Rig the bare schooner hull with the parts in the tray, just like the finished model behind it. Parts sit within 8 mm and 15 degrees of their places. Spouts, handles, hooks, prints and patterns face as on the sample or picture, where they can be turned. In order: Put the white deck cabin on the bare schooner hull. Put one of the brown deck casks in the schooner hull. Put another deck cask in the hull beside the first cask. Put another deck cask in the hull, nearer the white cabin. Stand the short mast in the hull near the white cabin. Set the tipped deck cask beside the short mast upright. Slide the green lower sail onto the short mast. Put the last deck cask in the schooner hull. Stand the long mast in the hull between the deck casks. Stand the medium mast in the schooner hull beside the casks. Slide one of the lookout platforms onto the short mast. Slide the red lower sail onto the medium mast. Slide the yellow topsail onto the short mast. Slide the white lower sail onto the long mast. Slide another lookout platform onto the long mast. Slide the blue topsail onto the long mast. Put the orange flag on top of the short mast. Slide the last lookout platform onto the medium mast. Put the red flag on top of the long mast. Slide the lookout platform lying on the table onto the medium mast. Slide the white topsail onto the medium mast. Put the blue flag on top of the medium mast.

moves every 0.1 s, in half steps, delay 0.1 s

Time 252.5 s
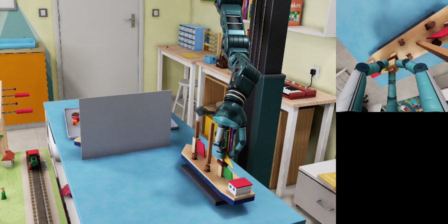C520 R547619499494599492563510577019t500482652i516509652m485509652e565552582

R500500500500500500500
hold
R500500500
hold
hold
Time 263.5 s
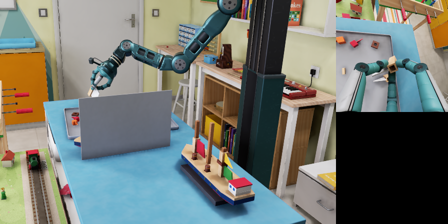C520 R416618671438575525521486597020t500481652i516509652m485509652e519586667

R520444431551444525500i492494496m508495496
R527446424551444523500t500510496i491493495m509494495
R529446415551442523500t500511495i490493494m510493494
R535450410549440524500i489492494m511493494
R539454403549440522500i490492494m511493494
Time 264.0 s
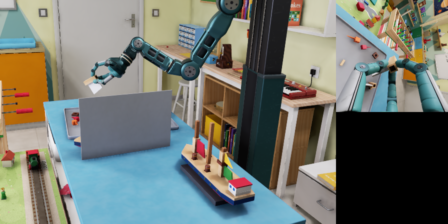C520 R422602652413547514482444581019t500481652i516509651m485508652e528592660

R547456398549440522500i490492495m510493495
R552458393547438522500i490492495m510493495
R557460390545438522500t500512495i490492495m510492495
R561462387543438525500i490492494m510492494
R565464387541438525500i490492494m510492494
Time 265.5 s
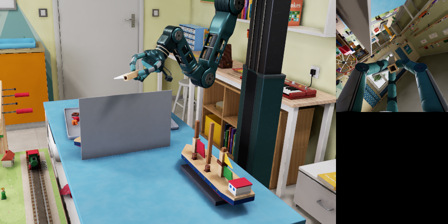C520 R480575565457524413530413461019t500481652i516509652m485509652e542594638

R597474409528440542500i495493497m505494497
R600478413527440546500i495493497m505494497
R599482419527440548500i495493497m505494497
R598484423527440548500i495493496m505494497
R595486428527444550500i495493496m505494497
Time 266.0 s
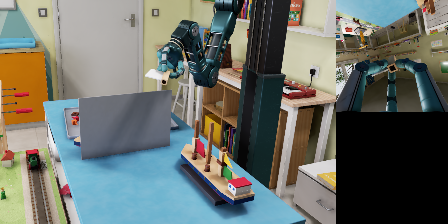C520 R504570545491536407574440470020t500481652i516509652m485509652e544591628

R589490431530444552500i495493497m505494497
R582492438532446553500i495493497m505494497
R575496444532448553500i495493497m505494497
R570500451534450553500i495493497m505494498
R561502456536454552500t500510496i495493497m504494498
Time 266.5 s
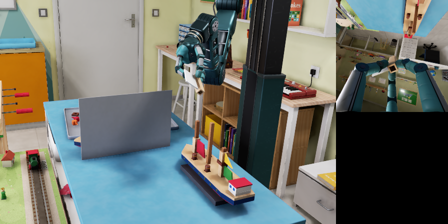C520 R526569529511561422599486503020t500481652i516509651m485509652e550585612

R552504462540456554500i495493497m505494497
R545504467542456553500t500510495i494492496m507493496
R536502475546458553500t500511495i492491495m508492495
R529500483548460550500t500510495i494492496m507493496
R523500490551462548500t500511495i492491495m508492495
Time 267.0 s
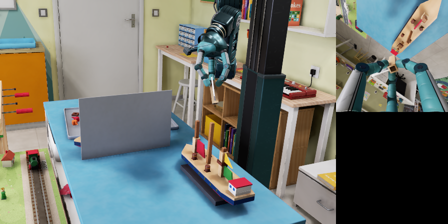C520 R538570521500589454588522543019t500482652i516509651m485509652e558574598

R520502496555462545500i491490494m509491494
R514514499552466541500i491490494m509491494
R510532500545474535500t500509496i493491496m507492496
R504540499531484525500t500508496i496493497m504494497
R498532500515492514500i496493497m504494497
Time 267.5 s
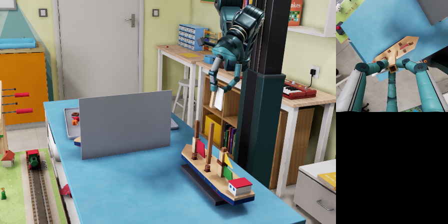C520 R541575521474596493562522575019t500482652i516509651m485509652e567565590

R496518503t500510496i495493497m505493497
R496508503i495493497m505493497
R498502502500500500500i495493497m505493497
Ri495493497m505493497
Ri495493497m505493497
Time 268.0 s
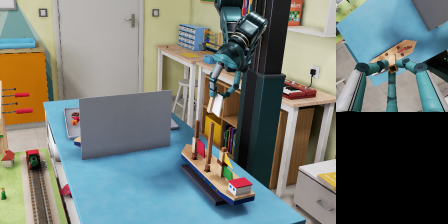C520 R540578521470595496559522578020t500482652i516509651m485509652e568566591

R500498500501496496500i495493497m505493497
R496498501502490487500i495493497m505493497
R494496501503486481500i495493497m505493497
R494498503502484479500i495493497m505493497
R496498503501486484500i495493497m505493497
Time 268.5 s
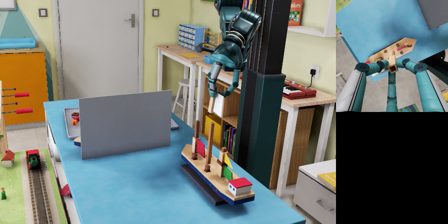C520 R540578521479598496555515582020t500482652i516509652m485509652e565565590

R498498500500492490500i495493497m505493497
Ri495493497m505493497
Ri495493497m505493497
Ri495493497m505493497
R500508500i495493497m505493496
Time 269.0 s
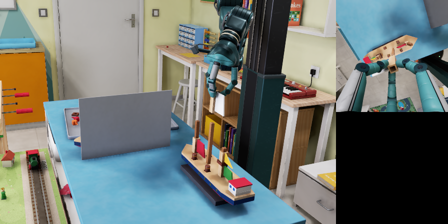C520 R540578521486599495552512585020t500482652i516509652m485509652e562565590

R498524500i495493497m505493496
R498536500502500500500i496493497m505493497
R500538500i496493497m505493497
R500532498i495493497m505493497
R500522498i495493497m505493497
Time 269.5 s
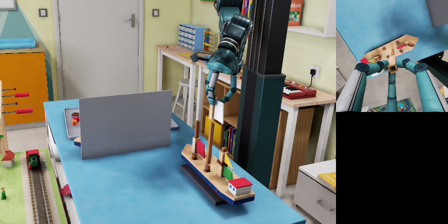C520 R540585521486599496552511585020t500482652i516509652m484509652e562567592

R500514500i495493497m505493497
R500510500i496493497m505493497
R500508500i496493497m505493497
Ri496493497m505493497
Ri496493497m505493497
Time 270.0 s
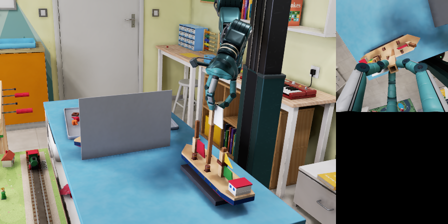C520 R540588521486599496552511585020t500482652i516509652m484509652e562569593

Ri495493497m505493497
Ri495493497m505493497
Ri496493497m505493496
Ri496493497m505493496
R498500502i496493497m505493497
Ri495493497m505493497
R500500502i495493497m505493497
Ri496493497m505493497
Ri496493497m505493497
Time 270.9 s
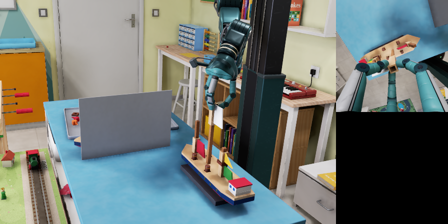C520 R540588521486599496552511585020t500482652i516509652m484509652e562569593

R500504500i496493497m505493497
R498530498i495493497m506493497
R495562495502500500500i495493497m506493497
R495580495504500499500i496493497m505493497
R495580493504500497500i496493497m505493496
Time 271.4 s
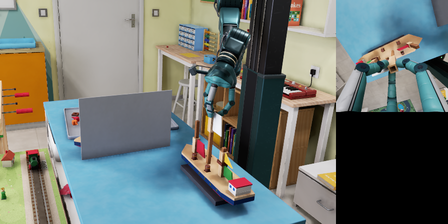C520 R539596521486599497552510585020t500482652i516509652m484509652e562571595

R495580495i496493497m505493496
R497580496t500510495i495492497m506492496
R500580500t500509495i495493497m505493497
R500574502i495493497m505493497
R500552500t500509496i495493497m505493497
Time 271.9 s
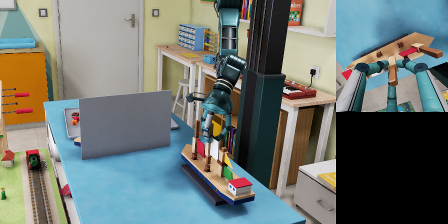C520 R538617520487599499552508585020t500482651i516509652m484509652e562576599

R500528500i495493497m505493497
R500508500i495493497m506493497
Ri495493497m506493497
Ri495493497m506493497
R500500500i495493497m505493497
Rt500507497i497495498m504494498
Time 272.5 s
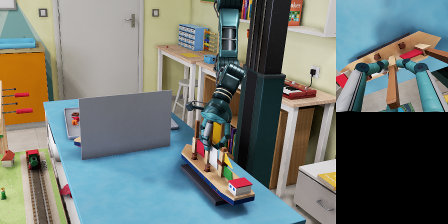C520 R538623520487599498552508585020t500482652i516509652m484509652e562577601

Rt500502499i499498499m501498499
Rt500499500i501500500m499500500
Rt500499500i501501500m499501500
Rt500499500i502501500m498501500
Rt500498500i502501500m498501500
Rt500497500i502501500m498501500
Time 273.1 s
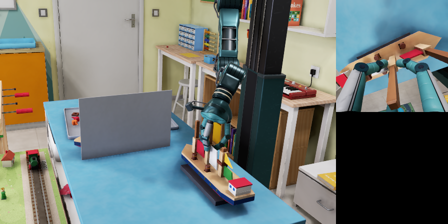C520 R538623520487599498552508585024t500480652i518510652m483510652e562577601

Rm497502500
Rt500498500i502501500
Rt500498500
R500498500
R500488500i501500501
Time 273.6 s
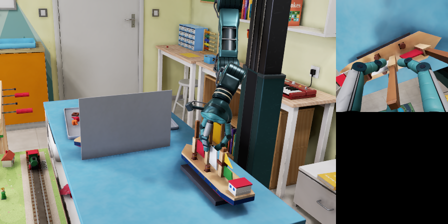C520 R538623520487599498552508585031t500476652i521512652m479512652e562577601

R500474500
R500452500
R500436500
R500428500
R500428502
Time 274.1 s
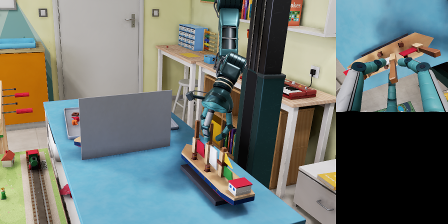C520 R538612520487599498552509585032t500476652i521512653m479512652e562576599

R500428500
R500432500
R500458500
R500484502
hold
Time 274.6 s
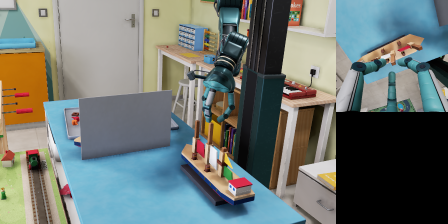C520 R538597520487599498552508585032t500476652i521512653m479512652e561571595

hold
R495482507500504500500t500497501i503502500m497502500
R489464520500508500500t500494501i505503500m495503500
R478454547500518500500t500495500
R468458573500530500500
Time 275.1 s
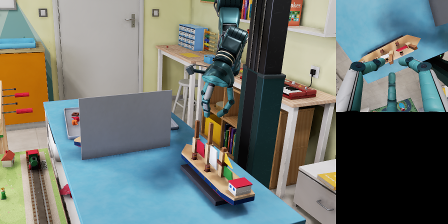C520 R537592522487599498555509583040t500472653i524514653m476514652e561570594

R462466592498536500500
R459476601498538500500
R460486605500540500500
R460492607500542502500
R458494605498540502500
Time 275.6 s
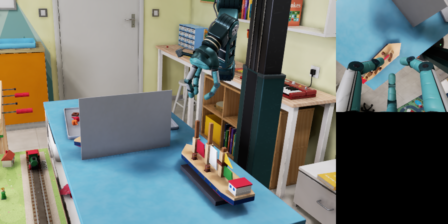C520 R527585549486599501581511558043t500470652i526515653m474515653e557579603

R456494604497538505500
R449490599494536509500
R442490596492536514500
R442490594493536516500
R444494597494536513500
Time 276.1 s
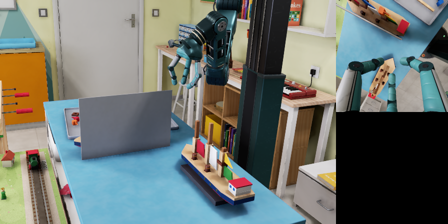C520 R513583574478598499594521528043t500470652i526515653m474515653e553586613

R447498601494534513500
R450502605496534511500
R456506605497534509500
R460512605499536506500
R466518606500536502500
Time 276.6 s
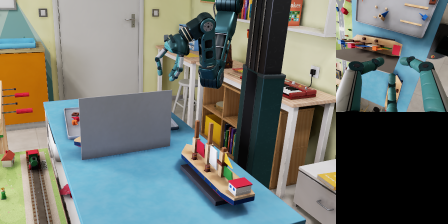C520 R502583598471596502596529501043t500470652i526515653m474515653e550591623

R468524605500538500500
R474530604498538498500
R478536602497538496500
R483540597497538494500
R488544590497538492500
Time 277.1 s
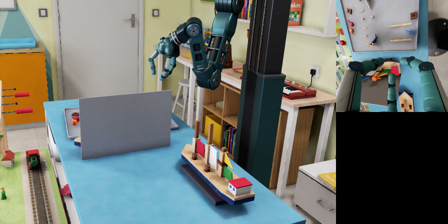C520 R495592628475596509590526465043t500470652i526515653m474515653e549597641

R493548583497538492500
R495550576496538491500
R498550569494538491500
R500550565494538491500
R501552561496536491500
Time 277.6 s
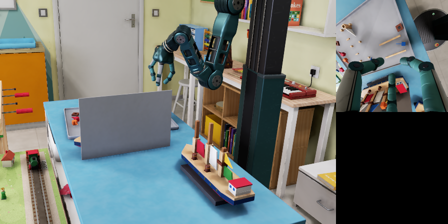C520 R494603646486598511577518438043t500470652i526515653m474515653e552599650

R500552557497538492500
R498550555495538493500
R495550554497538494500
R492554554498538498500
R488558555498538500500
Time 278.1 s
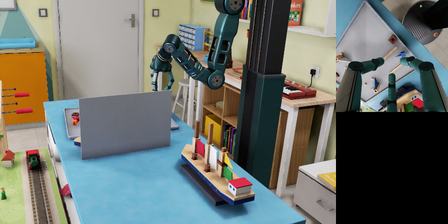C520 R494617660496599510553510416043t500470652i526515653m474515653e556601656

R487560553498538500500
R490562548500538500500
R493568542500538500500
R496572535500534502500
R500566522500524502500
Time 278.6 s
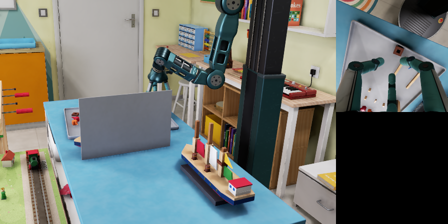C520 R491634673499600509521509403043t500470652i526515653m474515653e557601659

R502552510
R500528502500504500500
hold
hold
hold
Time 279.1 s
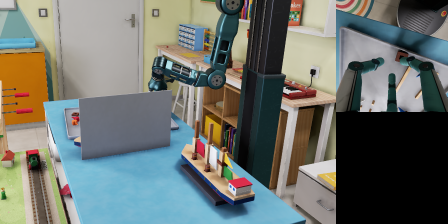C520 R492643675500600509513509401043t500470652i526515653m474515653e558601659

hold
R498518498
R498534498500498502500
R498532498
R498520498
R491508497
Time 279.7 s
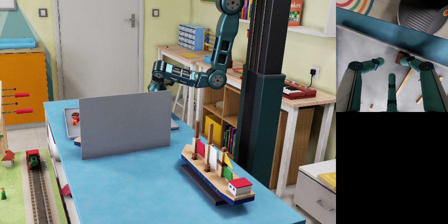C520 R491647675499600509514509401043t500470652i526515653m474515653e559601659

R483504495
R479502494
R476502492
R476502492
R479500494
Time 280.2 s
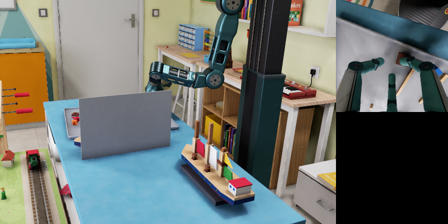C520 R487648673499600509514509401043t500470652i526515652m474515653e554600659

R487494496
R498486498498500500500
R513486496494500501500
R529490491490500500500
R536496487489500498500
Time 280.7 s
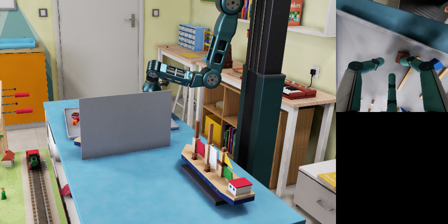C520 R485646672499600507514507401043t500470652i526515653m474515653e553600658

R534496488489500498500
R523498492
hold
hold
hold
